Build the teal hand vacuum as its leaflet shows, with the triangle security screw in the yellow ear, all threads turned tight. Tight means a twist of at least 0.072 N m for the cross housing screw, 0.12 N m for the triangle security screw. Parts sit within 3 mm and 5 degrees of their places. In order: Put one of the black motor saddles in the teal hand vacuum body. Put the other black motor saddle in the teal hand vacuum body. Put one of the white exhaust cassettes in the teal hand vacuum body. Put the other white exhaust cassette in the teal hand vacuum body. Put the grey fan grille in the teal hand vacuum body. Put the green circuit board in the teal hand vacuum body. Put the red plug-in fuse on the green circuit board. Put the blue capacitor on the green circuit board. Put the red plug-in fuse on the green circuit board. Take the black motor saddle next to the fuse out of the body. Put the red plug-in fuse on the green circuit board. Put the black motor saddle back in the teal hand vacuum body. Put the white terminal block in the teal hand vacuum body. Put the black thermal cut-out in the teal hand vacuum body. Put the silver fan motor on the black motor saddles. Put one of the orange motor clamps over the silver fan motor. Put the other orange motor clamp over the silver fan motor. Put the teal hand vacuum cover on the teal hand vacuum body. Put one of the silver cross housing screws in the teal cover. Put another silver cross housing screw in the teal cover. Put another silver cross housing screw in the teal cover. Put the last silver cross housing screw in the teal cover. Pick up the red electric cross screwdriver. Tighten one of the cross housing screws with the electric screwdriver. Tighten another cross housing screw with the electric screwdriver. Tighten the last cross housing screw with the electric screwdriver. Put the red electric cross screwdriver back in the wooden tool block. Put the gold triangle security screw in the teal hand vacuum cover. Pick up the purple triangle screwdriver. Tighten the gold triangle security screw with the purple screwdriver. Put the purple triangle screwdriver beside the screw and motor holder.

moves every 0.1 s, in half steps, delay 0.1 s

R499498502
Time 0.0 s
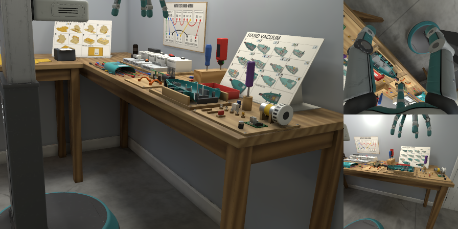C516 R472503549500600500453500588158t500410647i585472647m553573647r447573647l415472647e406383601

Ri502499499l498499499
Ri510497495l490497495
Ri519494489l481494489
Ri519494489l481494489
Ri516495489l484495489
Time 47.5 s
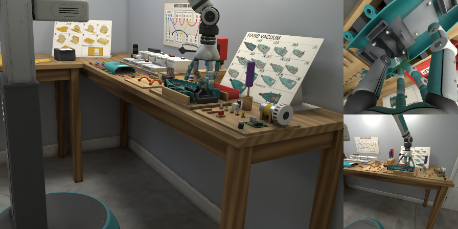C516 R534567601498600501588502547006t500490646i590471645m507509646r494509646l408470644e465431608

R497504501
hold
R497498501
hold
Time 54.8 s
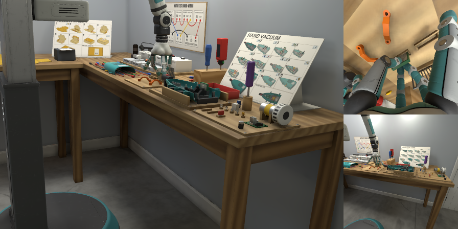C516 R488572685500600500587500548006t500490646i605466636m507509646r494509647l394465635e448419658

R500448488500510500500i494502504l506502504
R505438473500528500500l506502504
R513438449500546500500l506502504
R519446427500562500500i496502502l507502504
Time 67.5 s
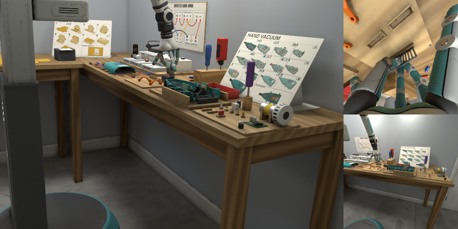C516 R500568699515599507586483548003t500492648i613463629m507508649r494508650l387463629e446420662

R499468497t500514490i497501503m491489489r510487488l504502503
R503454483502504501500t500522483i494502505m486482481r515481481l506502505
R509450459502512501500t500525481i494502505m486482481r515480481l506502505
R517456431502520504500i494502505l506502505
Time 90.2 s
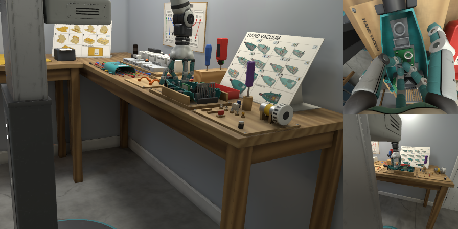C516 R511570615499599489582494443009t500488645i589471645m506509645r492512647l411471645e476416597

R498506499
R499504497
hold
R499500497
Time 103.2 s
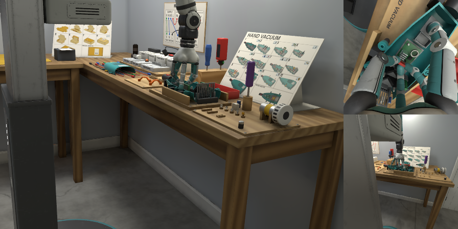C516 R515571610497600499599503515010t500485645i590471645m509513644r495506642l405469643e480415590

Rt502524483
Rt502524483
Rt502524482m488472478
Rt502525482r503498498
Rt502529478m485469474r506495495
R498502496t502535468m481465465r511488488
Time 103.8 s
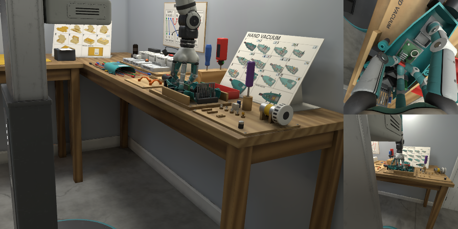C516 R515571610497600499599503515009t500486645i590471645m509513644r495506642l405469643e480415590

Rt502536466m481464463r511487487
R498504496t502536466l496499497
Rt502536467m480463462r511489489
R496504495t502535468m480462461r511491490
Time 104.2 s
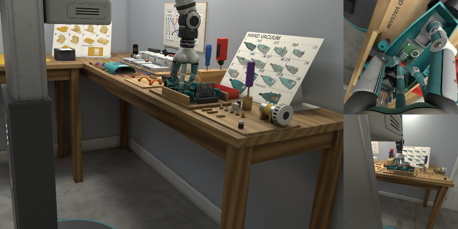C516 R514571610497600499599504515008t500487643i590471645m509514644r496504640l404469643e480415590

Rt502534468
R496506495t502534468m479461459r511492491
R495510497t502534469
R495514497t502534469m479461458
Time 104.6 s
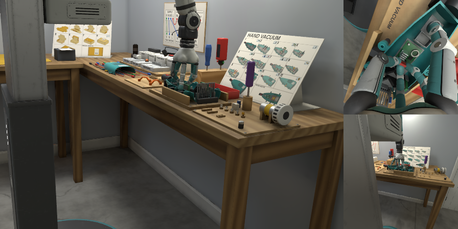C516 R514571610497600499599503515008t500488643i590471645m510515645r496504640l404469643e480416590

R498516496t502533469
R496520495502500501500m479469472r516481478
R496524495
R496526495
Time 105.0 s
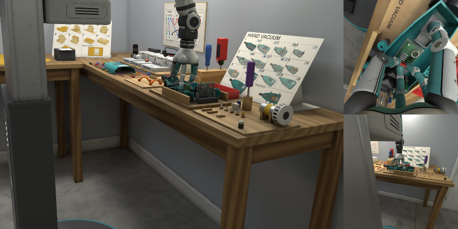C516 R514572610496600498599504515007t500489642i591471644m510516645r496503640l403468642e480417591

R496528495
R496532495t500530473m479466469r516484480
R495534497
hold
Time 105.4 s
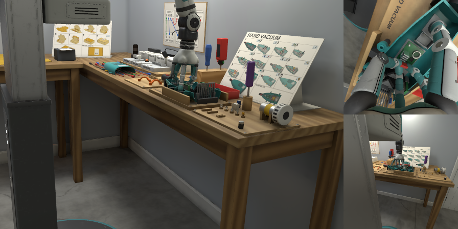C516 R514573610496600496599504515007t500491640i593472643m508518646r495499638l400468640e481417591

hold
R498528496
R498520496
R498512496
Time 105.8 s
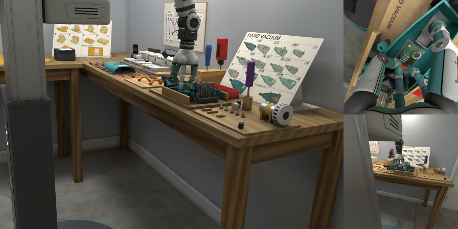C516 R514573610497600496599504515007t500492640i593473643m508518646r495500638l400468640e480417591

R498506496
R498506496
R498506496
Rt500527476m480464467
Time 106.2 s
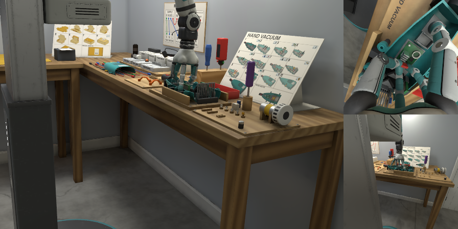C516 R514572610496600497599504515006t500494639i593472644m508520647r495500638l401468641e480417591

hold
Rt500525478m481464469r515486483
Rt500523482m483466473r514489486
Rt500521484m484468475r513490488
Rt500520485m484469476r512491489
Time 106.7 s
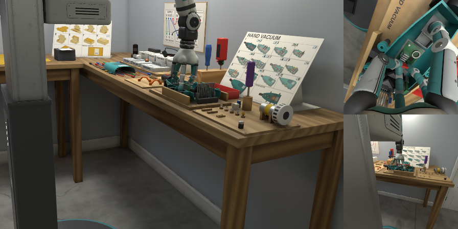C516 R514572610496600498599504515007t500493639i592472644m508520647r495500639l401468641e480416591

Rt500519486m485470477r511492490
Rt500518486m485470478r511492491
Rt500518487m486470478r510493491
Rt500517488m486471479r510493492
R496508495r510494492
hold
R494510494r509494492
hold
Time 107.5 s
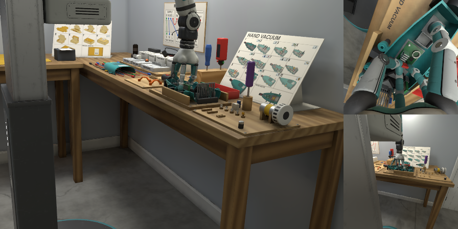C516 R514572610496600498599504515006t500494639i592472644m509521648r495500639l401469641e480416590

R493510493
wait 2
R493510493t500514490m487472481r508495494
Rt500512492m489474484r506497496
Rt500510494m490476485r505498497
R491510492t500509494m490477486r504499498
Rt500508495m491478487r504500499
R493510493r503500499
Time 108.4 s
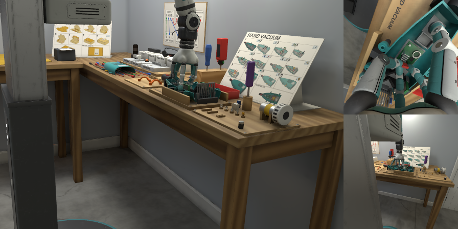C516 R514572609496600498599504515007t500494640i593473644m509521648r495501639l401469641e480416590

Rt500507496
Rr503500499
Rm491479488r503500500
R494506494t500506496
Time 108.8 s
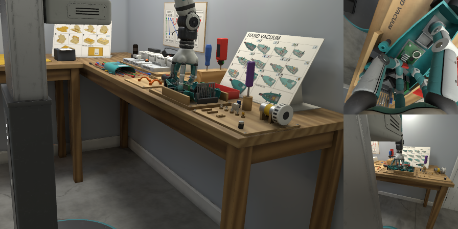C516 R514572609496600498599504515007t500493640i593473644m509521648r495502639l401469641e480416590

R496504495
R498500496
R499496497m492480489
R498494499
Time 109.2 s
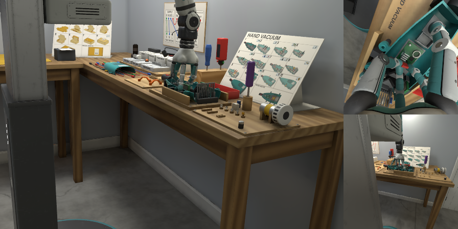C516 R514572609496600498599504515008t500493640i592472644m509521648r495502640l402469642e480416590

R498490499
R499488497t500503499i497500501m494485492r500503501
R499488497i499500501r499503501
R499490497
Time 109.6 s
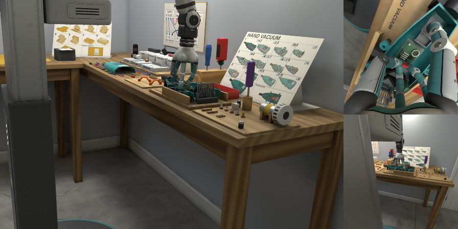C516 R514570609496600499599504515009t500491642i589471645m510520648r495503641l405469643e479414589

Rt501507496m493487493r502502500
R499496497t501503498i499500500m496491496r500504502
Rt501504498m497492497
hold
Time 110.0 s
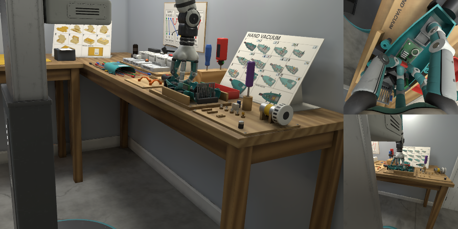C516 R514569609496600499599504516011t500489643i589471645m510519647r495506642l405469643e479413589

hold
R499480494
R503460488
R512454465501500498500
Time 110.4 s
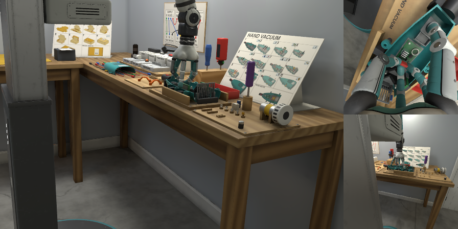C516 R514566609496600499599504516012t500489643i588471645m510519648r494508643l405469643e477410587

R522458438
R529464415502500497500
R536468400503498495500
R538474392503498495500
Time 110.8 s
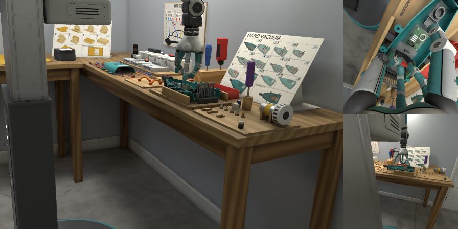C516 R519557595498600501599502516012t500489643i588471645m510519648r494508643l405469643e476404575

R541480387503498495500t501506496i501500500m496492497r500499500
R543488385501498494500t501509494m495491496r501498499
R541494384501498494500t501511493m494490495r502497498
R540504386501498494500t501511493m493487494r503496497
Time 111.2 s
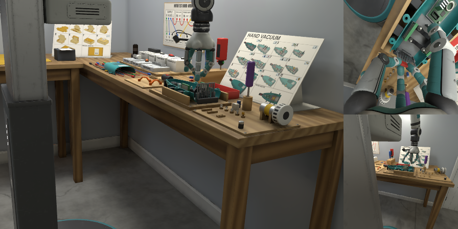C516 R529554570502600503598497517011t500491642i589471645m510520648r495507643l405469643e477403560

R540512389501500494500t501511493m492485492r503496497
R539524395501500494500t501511492m491482490r504495496
R535536402501498494500t501511492r503496497
R529548419t501511492m490481489
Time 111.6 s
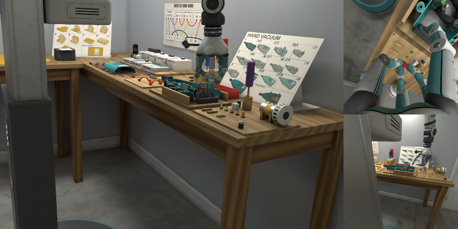C516 R538558547506600506598493518008t500493641i589471645m510521649r496505641l405469643e483409547

R521554440500500496500t501511492r503497498
R512554461
R505550477501500498500
R502542489t501509495i499500500m491483491r502500500
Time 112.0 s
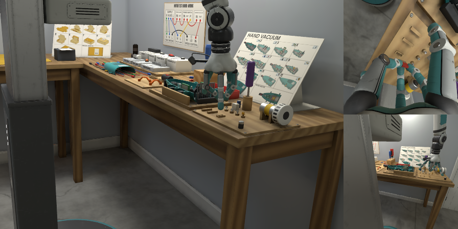C516 R542570535508599507598491519008t500494640i589471645m510521649r496505641l405469643e489419540

R500532496499500497500t501506496m493485492r500502501
R498516499t501506496
Rt501507495
Rt501507495r502501500
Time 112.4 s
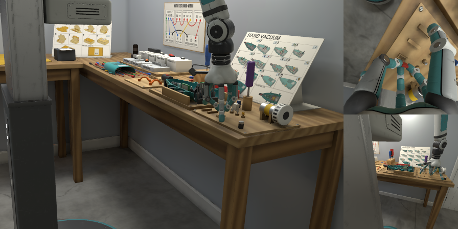C516 R543576534509599507598490519010t500493641i588471645m510521649r495506642l405469643e491422539

hold
hold
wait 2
R496498502
hold
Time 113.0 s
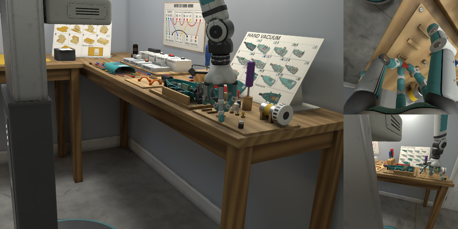C516 R542576534509599507598490519010t500493641i588471645m510521649r496507643l405469643e491422539

hold
hold
R500502500t501507496i501500500m492485492r501500500
R500506500
R497508501
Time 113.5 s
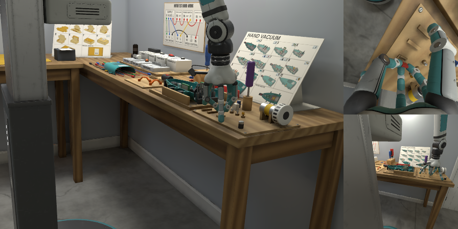C516 R543577534509599507598490519010t500493641i589471645m509521649r496507643l405469643e492423539

R497506501
R498504499
R498502499
R499504502
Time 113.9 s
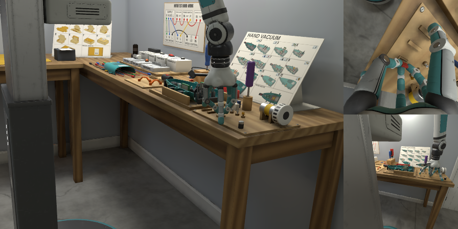C516 R542578534509599507598490519010t500493641i589471645m509521649r496507643l405469643e492424539

R499504502t501508494
Rt501507495r500501500
Rt501509493r501499499
Rt501510493m491483491r502498499
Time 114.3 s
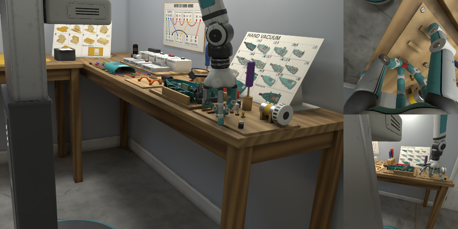C516 R542578534509599507598490519010t500493641i589471645m509521649r495508643l405469643e493425539

Rt501512492m490481490r503496498
Rt501508494m492486492r502497498l496499497
Rt500503498m497495498r500500499l499499499
Rt500499500m501500500r499501500l499500500
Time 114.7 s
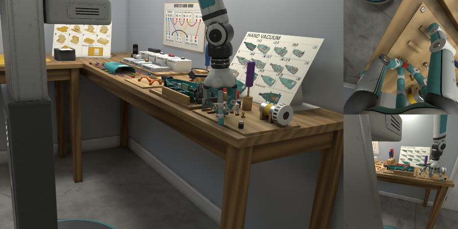C516 R542578534509599507598490519010t500493640i589471645m509522649r496507643l406470644e493425539

Rm501501500
Rt500499500r499502500
Rt500499500m500501499
Rt500495501i504499498m502501499r497505501l496499498
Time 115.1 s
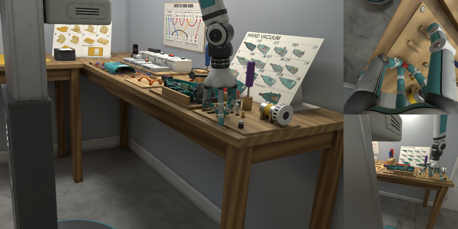C516 R543578534509599507598490519014t500491641i589471645m510523649r495509643l405469643e493425539

Rt500490503i511497494m504500498r495507502l492497495
Rt500486505i513496492m504498499r494508503l488496491
Rt500491504i513496492m502496499r495506503l492497494
Rt500495503i512496491r496504502l493497494
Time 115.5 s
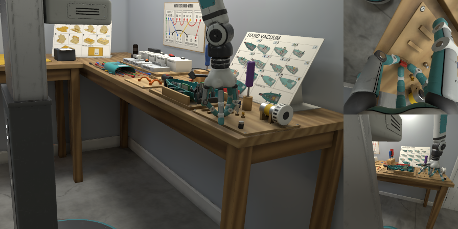C516 R543578534509599507598490519028t500479645i601468638m514522647r489516645l395466636e493425539

Ri510496492l494498495
Ri508497493m500498499
R498496499t500499500r499501500l494498494
R498494499l496499496
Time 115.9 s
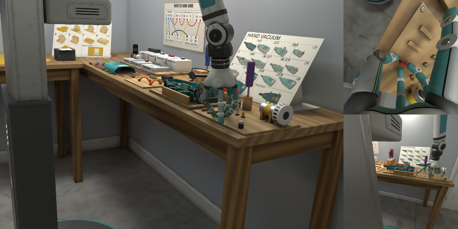C516 R543578534509599507598490519030t500478647i611464630m514519647r487518646l390464632e493424539

R497492501l497499497
R497492501l498499498
R497494501
Rl496499496
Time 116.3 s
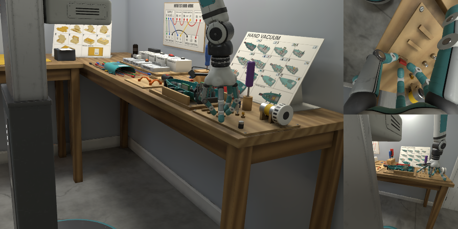C516 R543577534509599507598490519030t500477646i612464630m514519646r487518646l390464632e492423539

hold
hold
R501498503497500505500
R502496504494500510500
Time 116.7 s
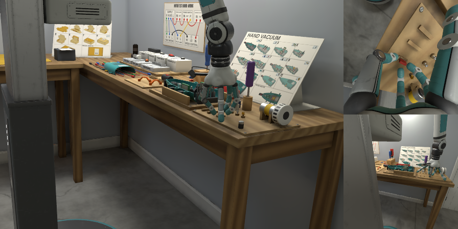C516 R543577534508600506598491519030t500477646i612463630m514519646r487518646l390464632e492424540

R504496505491500511500
R503496502491500511500
R502496501493500507500
R498498499
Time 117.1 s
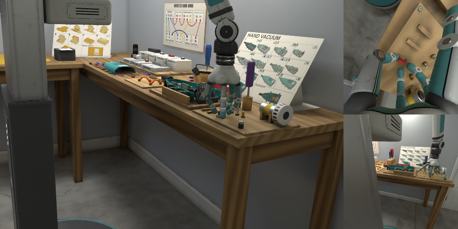C516 R544577535500600500598500519030t500477646i612463630m514519646r487519646l390464632e494425543

R498498499
hold
Rt500505501i502499497m498497500r499501500l497499497
hold
Rt500505501i502500498m498497500
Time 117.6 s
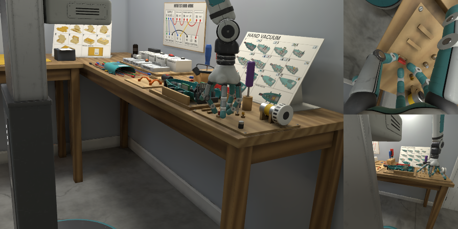C516 R544577534500600500598500519029t500479647i613463629m513518646r486519646l389464631e494425543

Rt500506499i499501501m498497500
Rm498497500
Rm498497500l497499497
Rt500504499
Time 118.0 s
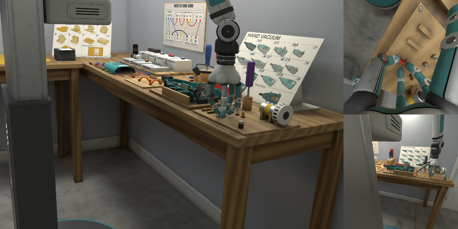C516 R544577534500600500598500519024t500484647i613464629m511516647r486519646l389464631e494425543

Rt500505499m498497500
Rt500507498
Rt500507497l497499497
hold
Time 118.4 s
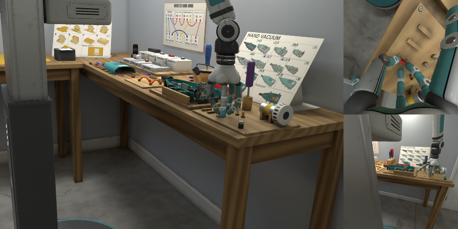C516 R543577534500600500598500519023t500486647i612464629m511517649r486519646l388464630e494425543

Rt500505496m498495499
hold
Rt500499500m498496499l498499498
Rt500499501m499498499l500500499
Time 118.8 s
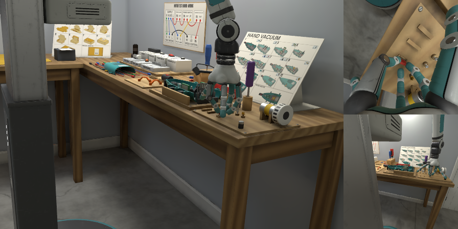C516 R544577534500600500598500519022t500488645i612464629m511518650r486519646l387463629e494425543

Rm500500499l500500501
Rm501501499r499501500
Rt500500499l502501503
Rt500499500m501501500r499502500
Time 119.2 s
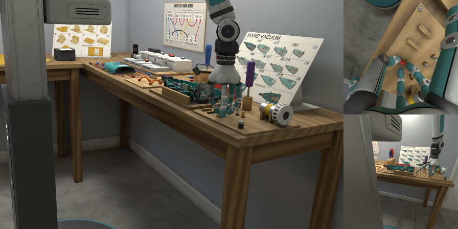C516 R544577534500600500598500519024t500486647i612464629m512518649r485520646l387464629e494425543

Rt500497500m502503500r498503500
Rt500493500m503503499r497504500l499499499
Rt500493500m502501498r498502500l498499498
Rm500499498r500501500
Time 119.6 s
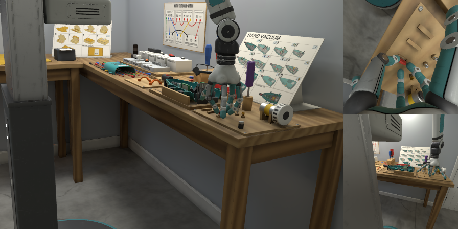C516 R544577534500600500598500519032t500481647i612464629m514520648r483523646l389464631e494425543

Rr501499500
Ri500500501r501498500
Rm500499500r502498500
R497500501500504500500i500499500r502498500
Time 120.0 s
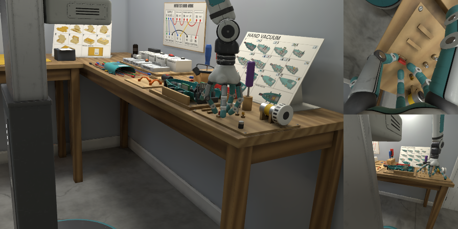C516 R544577534500600500598500519033t500478647i613464629m513519647r484522646l387463629e494425543

R494502501500506500500m500499500r502497500
R496500502500504500500r502497500
R497498501
Ri503500498
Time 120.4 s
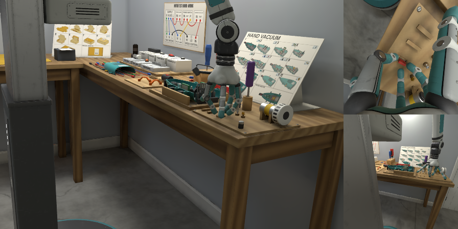C516 R543577535500600500599500516030t500478647i610464632m513518647r486519646l387463629e494425543

Ri503500498
Ri504499496
Ri502499498
hold
hold
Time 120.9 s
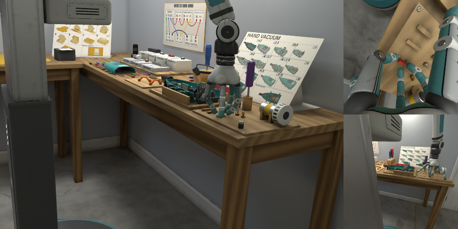C516 R543577535500600500599500516030t500478647i611464631m513518647r487519646l387463629e494425543

R500500500
hold
hold
hold
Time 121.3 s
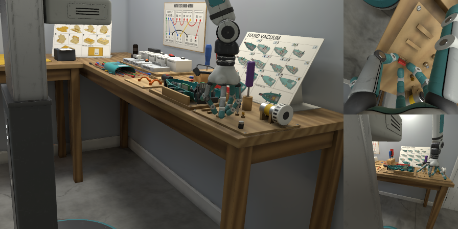C516 R543577535500600500599500516030t500478647i613463629m513518647r487519646l387463629e494426543

Rt500504500m498497500r502498500
Rt500505500m497496500r503496500
Rt500506500m497495500
Rm497496500r503496500
Rt500506497m496495497r503496498l501500501
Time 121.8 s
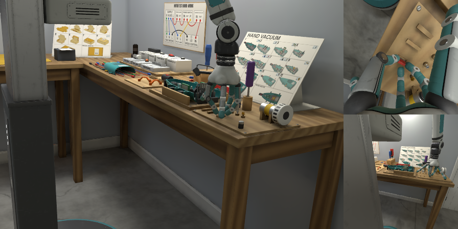C516 R543577535500600500599500516020t500483647i613463629m511515647r489515647l387463629e494426543

Rt500516490i497501503m491488491r508489492l504501504
Rt500523484i494502506m487482486r511484488l506502505
Rt500519487i492503507m490483488r508488491l506502505
Rt500521485i493503506m488477483r507491493l506502505
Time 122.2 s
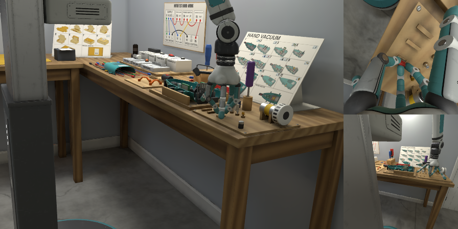C516 R543577535500600500599500516010t500487644i608465634m509516647r495505640l392465634e494426543

Rt500519487i494502505m488477484r506495496l506502505
Rt500514491i494502505m491480487r504500499l506502505
Ri494502504l506502504
Ri496501502m491479487l505502503
